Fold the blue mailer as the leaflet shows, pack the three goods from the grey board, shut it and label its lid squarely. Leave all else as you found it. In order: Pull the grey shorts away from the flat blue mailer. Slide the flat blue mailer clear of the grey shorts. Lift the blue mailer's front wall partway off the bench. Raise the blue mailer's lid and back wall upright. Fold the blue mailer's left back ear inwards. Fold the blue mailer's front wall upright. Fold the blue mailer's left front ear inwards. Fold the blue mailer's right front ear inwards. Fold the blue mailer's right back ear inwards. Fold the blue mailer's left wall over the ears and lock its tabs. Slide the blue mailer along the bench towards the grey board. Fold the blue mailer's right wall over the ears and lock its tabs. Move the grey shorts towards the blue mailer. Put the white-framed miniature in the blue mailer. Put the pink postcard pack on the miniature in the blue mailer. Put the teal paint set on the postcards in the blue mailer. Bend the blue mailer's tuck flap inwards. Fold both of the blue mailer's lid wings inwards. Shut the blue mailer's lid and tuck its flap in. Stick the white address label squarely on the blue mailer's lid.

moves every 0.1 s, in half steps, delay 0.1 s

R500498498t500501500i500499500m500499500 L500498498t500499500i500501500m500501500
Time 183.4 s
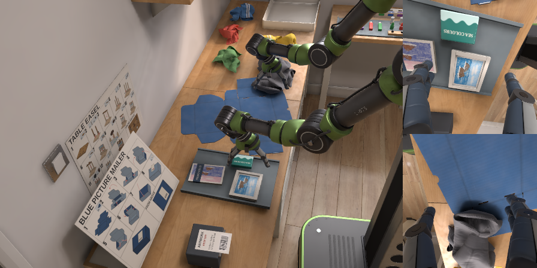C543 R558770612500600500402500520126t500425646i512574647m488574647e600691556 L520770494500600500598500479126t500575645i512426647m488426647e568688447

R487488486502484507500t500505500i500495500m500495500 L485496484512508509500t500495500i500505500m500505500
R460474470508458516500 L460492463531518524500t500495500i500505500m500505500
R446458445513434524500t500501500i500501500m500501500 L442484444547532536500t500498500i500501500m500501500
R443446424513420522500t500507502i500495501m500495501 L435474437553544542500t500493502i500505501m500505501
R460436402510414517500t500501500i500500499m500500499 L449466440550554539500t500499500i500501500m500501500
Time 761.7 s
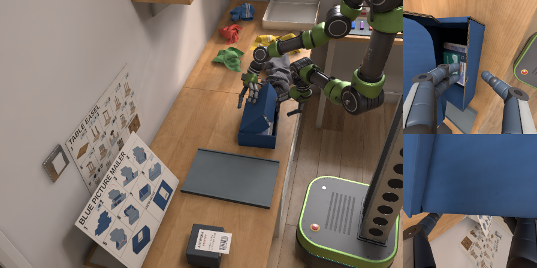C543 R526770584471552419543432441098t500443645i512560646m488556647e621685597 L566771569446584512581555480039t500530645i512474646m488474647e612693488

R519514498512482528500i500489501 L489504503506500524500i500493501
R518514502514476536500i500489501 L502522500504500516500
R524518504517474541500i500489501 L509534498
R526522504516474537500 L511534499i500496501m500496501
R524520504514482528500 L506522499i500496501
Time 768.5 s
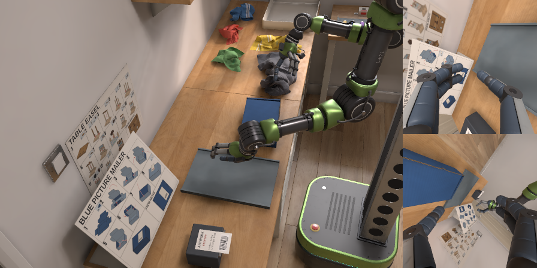C543 R566733582473553420548436441095t500443645i512555646m488556647e669692581 L492746481429558539565575507025t500522646i512479646m488479646e603692482

L515486339490494524500
L527488340488492522500
L539488341486492521500
L549488345486492521500
L558490348485494521500
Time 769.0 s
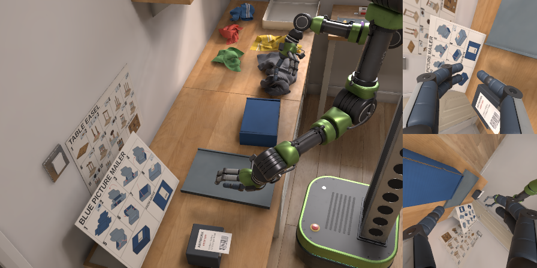C543 R566733582473553420548436441095t500443645i512555646m488556647e669692581 L495743448418548533552586504025t500522646i512479646m488479646e603692478

L568492352483494518500
L575492356481492518500
L584494360480492516500
L590496368480492516500
L572498402483494510500
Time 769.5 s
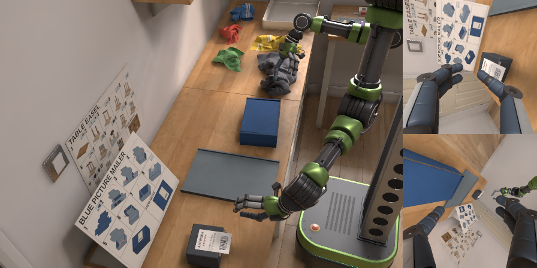C543 R566733582473553420548436441095t500443645i512555646m488556647e669692581 L509742418411540524540592496025t500522646i512479646m488479646e604692473

L544500445490496506500
hold
L505498495
hold
hold
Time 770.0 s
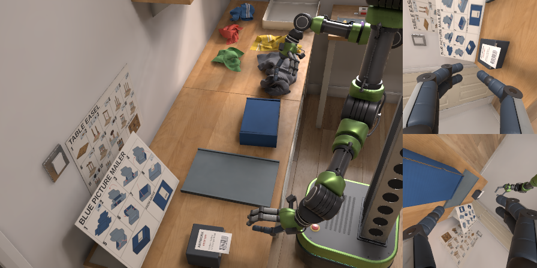C543 R566733582473553420548436441095t500443645i512555646m488556647e669692581 L516742408409537520536593492025t500522646i512479646m488479646e605691471

hold
hold
R504500501
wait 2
R504502501 L501502502
R504512501e502514500 L502512500e500514500
R504530501e500532500 L504530501e500532500
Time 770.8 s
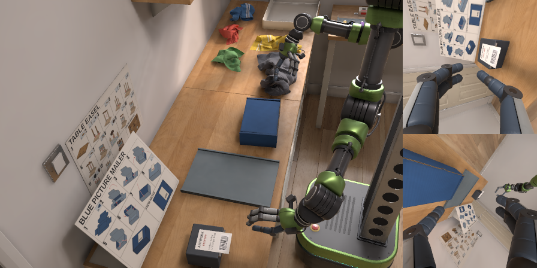C543 R566733582473553420548436441095t500443645i512555646m488556647e669692581 L516742408409538520537593492025t500522646i512479646m488479646e605691471

R502548500e500548500 L504548501e500548500
R502562500e500554500 L502562500e500554500
R502566500e500556500 L502564500e500556500
R502564500e500556500 L502562500e500556500
R502558500e500556500 L502556500e500556500
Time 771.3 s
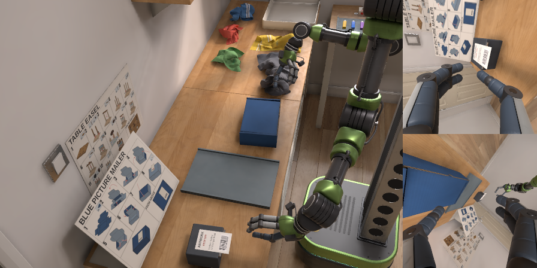C543 R567744582473553420548436441095t500443645i512555646m488556647e669700581 L516753408409537520537593492025t500522646i512479646m488479646e605700471

R502548500e500556500 L502548500e501556502
R502534500e500550500 L502534500e501552502
hold
hold
hold
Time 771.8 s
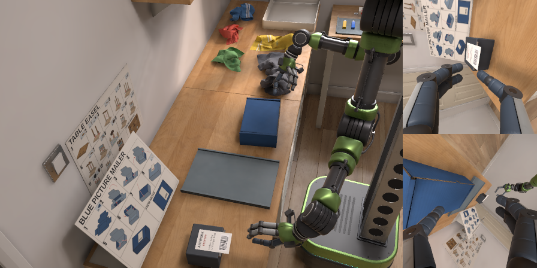C543 R566752582472553420548436441095t500443645i512555646m488556647e669711581 L516761408409538520537593492025t500522646i512479646m488479646e605710471

hold
L482536506502500515500
L460570511505500528500
L445590515508500535500
R502500500 L441580514507498531500
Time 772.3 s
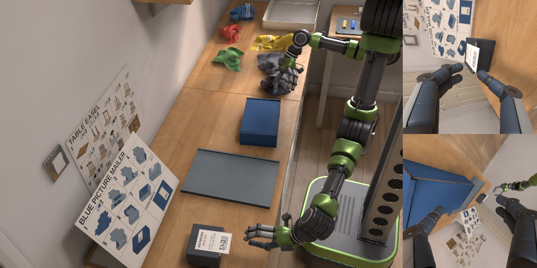C543 R567752582473553420548436441095t500443645i512555646m488556647e669711581 L512767409407529521528596493025t500522646i512479646m488479646e604710469

L443554513505498520500
L445530513
L447512514
L450504512
L465500510
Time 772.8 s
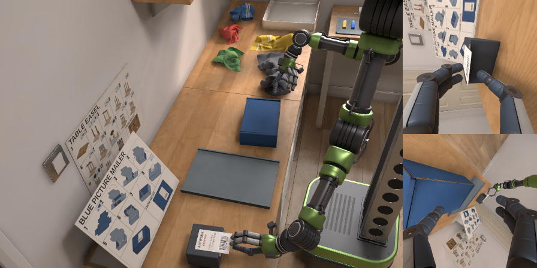C543 R566752582473553420548436441095t500443645i512555646m488556647e669711581 L500776412404517521517598497025t500522646i512479646m488479646e597708461

hold
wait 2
L502498500
hold
Lt500495500i500504500m500504500
hold
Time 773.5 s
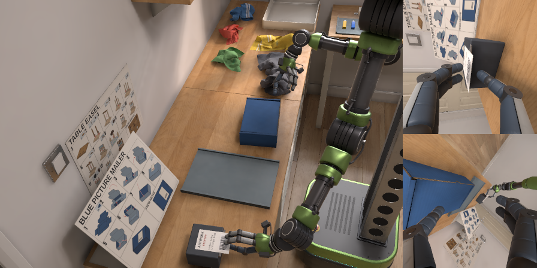C543 R567752582473553420548436441095t500443645i512555646m488556647e669711581 L497776412404518521517598497025t500522646i512479646m488479646e594707460

Lt500494500i500504500m500504500
Lt500494500i500505500m500504500
Lt500495500m500504500
Lt500494500i500505500m500504500
Lt500494500i500505500m500504500
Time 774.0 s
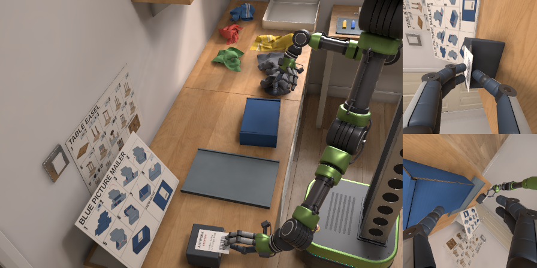C543 R567752582473553420548436441095t500443645i512555646m488556647e669711581 L496776412404518521517598496011t500513646i512485646m488485646e594707460

Lt500494500i500505500m500504500
Lt500495500i500505500m500504500
Li500505500m500505500
Li500501500m500505500
Lt500497499i500502499m500501500
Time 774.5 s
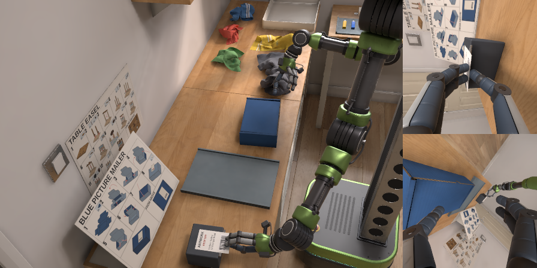C543 R567752582473553420548436441095t500443645i512555646m488556647e669711581 L497776412404518521517598496000t500507646i512491647m488491647e594707460

Lt500493497i500504498m500502499
Lt500490495i500507497m500504497
Lt500490495m500506497
Li500508497
L502496500
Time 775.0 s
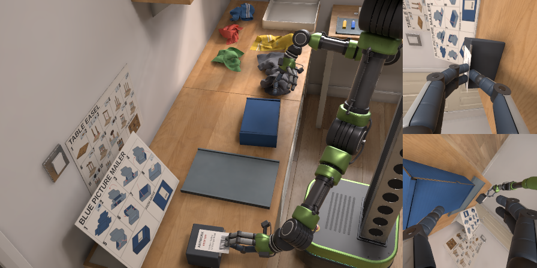C543 R567752582473553420548436441095t500443645i512555646m488556647e669711581 L496776412404518521517598496000t500505645i512491647m488491646e594707460

L506488499t500492496
L508478500
L515466498
L521454497i500507497
L528440495498500500500
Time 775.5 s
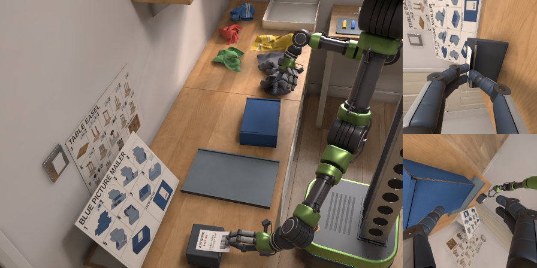C543 R566752582473553420548436441095t500443645i512555646m488556647e669711581 L497773412404518521517598496000t500505645i512492647m488491646e595707462

L532426494499500498500
L541410494498500491500
L545404493499500489500
L536426495499500489500
L523458498
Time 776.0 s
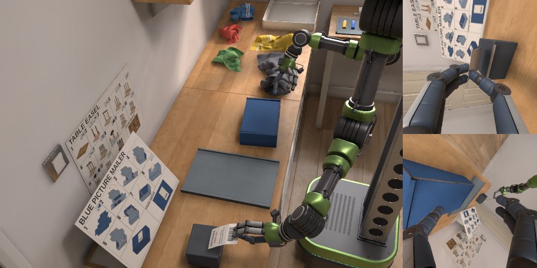C543 R567752582473553420548436441095t500443645i512555646m488556647e669711581 L505758411405523520522597495000t500505645i512492647m488491646e602710469

hold
hold
L502498500500500502500
hold
hold
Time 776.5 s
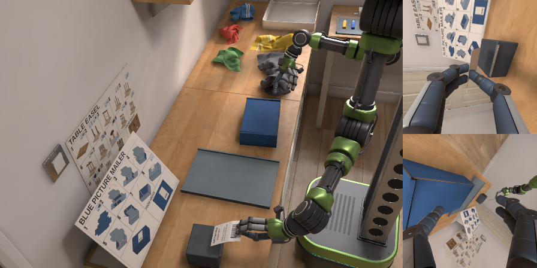C543 R567752582473553420548436441095t500443645i512555646m488556647e669711581 L506754410405524521524597495000t500505645i512492647m488491646e603710470

hold
hold
R468504513502514484500t500505500i500495500m500496500 L475498543504502493500
R435508523503526470500t500512500i500487500m500488500 L447496588508506485500
R403510534507538456500t500512500i500487500m500488500 L429496629511508480500
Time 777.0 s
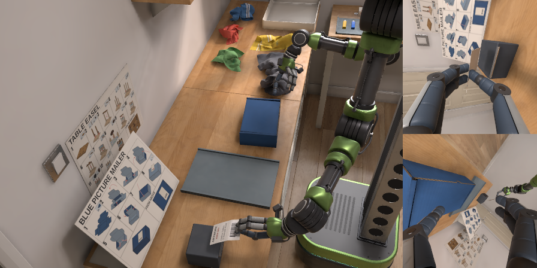C543 R565753583472554421544434439090t500446645i512553646m488554647e668711581 L505754413406525521525597496000t500505645i512492647m488491646e603710470

R394512538508540452500t500512500i500487500m500488500 L428496643509508480500
R390510539510542451500t500512500i500488500m500488500 L436498651507506479500
R399508535509540455500t500512500i500488500m500488500 L444496653505506479500
R428504523506528467500t500512500i500488500m500488500 L456496654505506479500
R464502514504516483500t500512500i500488500m500488500 L465496656503506480500
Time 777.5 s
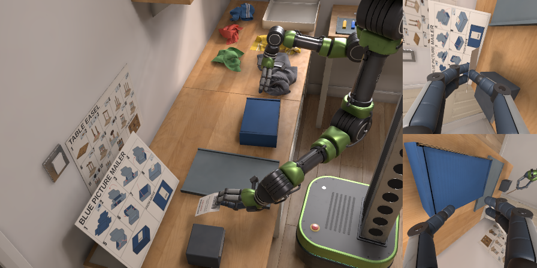C543 R543756590471567432503429429052t500465645i512533646m488535647e645711590 L491754443412538527540592500000t500505645i512492647m488491646e603711477

R488500505t500512500i500488500m500488500 L475496659501504480500t500493497m500507497
Rt500508500i500494500m500492500 L483494661498504481500
Rt500506498i500495499m500495499 L493494663496504483500
Rt500503500i500497500m500497500 L501496663494504484500
Rt500505499i500497499m500496499 L511498663493504486500
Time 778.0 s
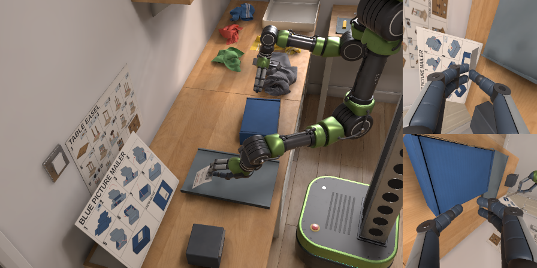C543 R540756591472570434496430428025t500479645i512520646m488521646e638710592 L486754475419551528552585498000t500505645i512492647m488491646e606712482

Rt500512496i500491497m500490497 L522498662493502488500
Rt500501500i500499500m500499500 L532498660490502489500
Rt500506498i500494499m500495499 L544496657490500491500
Rt500494503i500503502m500503502 L555496654489500495500
L563498652488500497500
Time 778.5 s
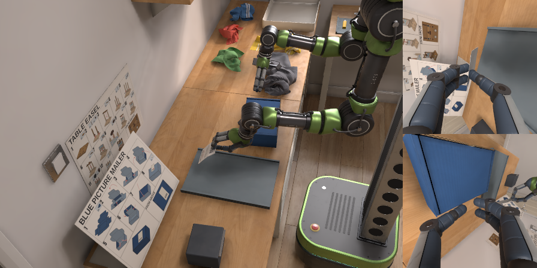C543 R540756591472570434496430428011t500487643i512514645m488515645e638710592 L492754508423559525559580492000t500505645i512492647m488491646e609712485

L575500646489500501500
L582498642491500504500
L593500634492500508500
L600500628493500511500
L610500622495500513500
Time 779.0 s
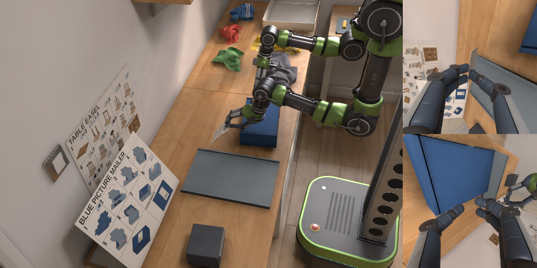C543 R540756592472570434496430428020t500481646i512517646m488518647e638710592 L507754537422559519558580486000t500505645i512492647m488491646e614712484

L618500614499500514500
L626500605502500517500
L633500597505500520500
L639502586509500521500
R502498499 L636502575512500519500
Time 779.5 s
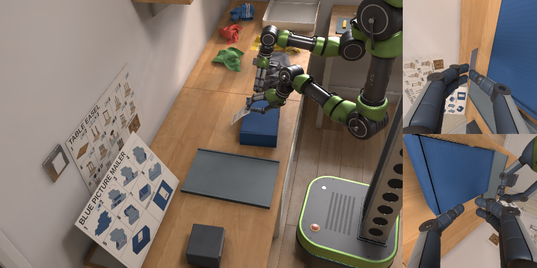C543 R540756592472570434496430428020t500481646i512517646m488518647e638710592 L532754559415550518548587486000t500505645i512492647m488491646e617712479

L601502550511500513500
L555500526506500508500
hold
hold
hold
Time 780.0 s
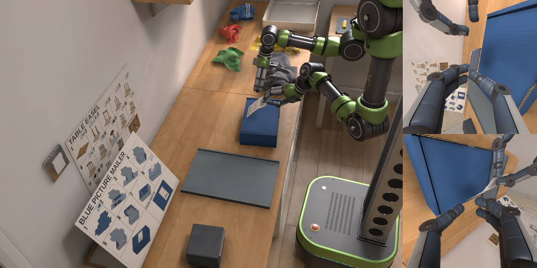C543 R540756592472570434496430428020t500481646i512517646m488518647e638710592 L547754567411542520541591491000t500505645i512492647m488491646e616712476

hold
hold
hold
R500498498
hold
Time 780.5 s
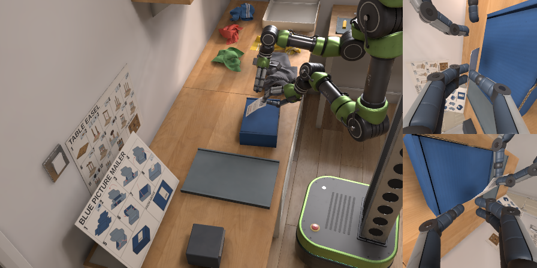C543 R540756591472570434496430428020t500481646i512517646m488518647e638710592 L547754567412542520541591491000t500505645i512492647m488491646e616712476

hold
R497510479 L502518500
R492518457 L504534501
R483524434 L508544500500502498500
R478524422 L516542496t500494498i500508497
R475526418 L520538495499502494500
R479530419 L522534493498500493500
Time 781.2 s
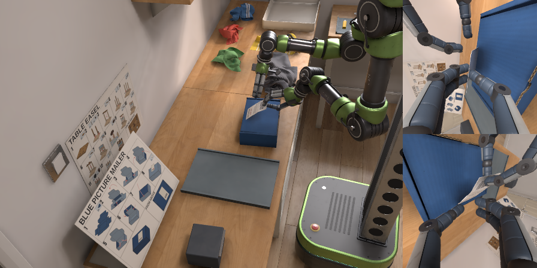C543 R538759583472570434496430428020t500481646i512517646m488518647e637710590 L548760568412543520542590491000t500505645i512492647m488491646e616712476

R484536432 L517524496498500493500
R490542448 L515518498499500494500
R495542470 L509510498499500496500
R499542485 L506504499
R501540496
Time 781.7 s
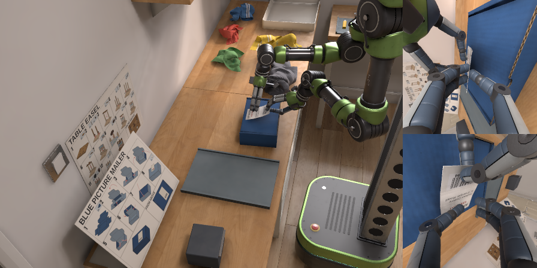C543 R534767570472570434496430428020t500481646i512517646m488518647e635709588 L551766567414547520545588489000t500505646i512492647m488491646e616712476

R502534499
R502524500
R502516499
Rt500492502
Rt500489503
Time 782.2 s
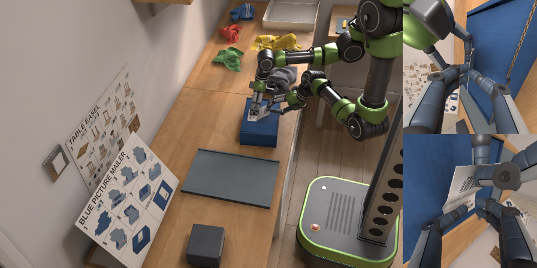C543 R534772570471569434497430428013t500488643i512517646m488518647e634709588 L552766567414547520546588489000t500505646i512492647m488492646e616712476

Rt500487504
Rt500486505
Rt500484505 L500498498t500496498i500504498m500503498
Rt500483506 L500496500t500499500i500501500m500500501
Rt500481506 L498494500t500502500i500498500m500498500
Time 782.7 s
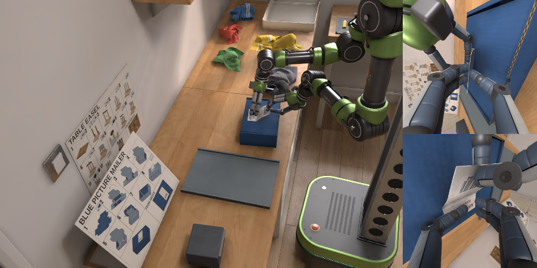C543 R534772570471570434496431428013t500488643i512517646m488518647e634709588 L552766567414547520546588489000t500505646i512492647m488492646e616712476

Rt500480506 L498494500t500503500i500497500m500497500
Rt500479505 L498494500t500504500i500496500m500496500
Rt500478505 Lt500510500i500492500m500492500
Rt500477505 Lt500515499i500492500m500490500
Rt500476505 Lt500515498m500494500
